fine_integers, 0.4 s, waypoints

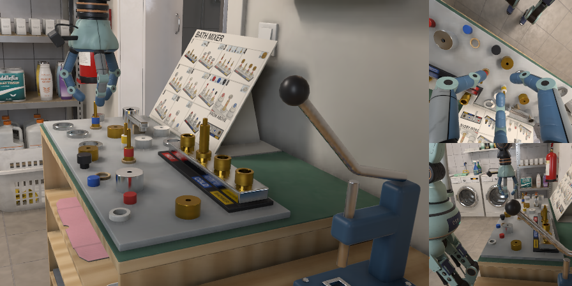R 406 13 148, 0 0 -100, -6 100 0, 45, tips 0 -36 145, 24 14 144, -24 14 144. Base. Camera 239 -889 325, 42 86 -28, 91 -42 5
40592,1329,14783,971,-31396,58,4468,0,-3636,14487,2361,1378,14359,-2360,1377,14359,0,0,0

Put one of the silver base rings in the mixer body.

41069,10553,6100,1373,-31406,-31,6219,0,-3936,14687,3361,1978,14659,-3360,1977,14659,-4,0,0
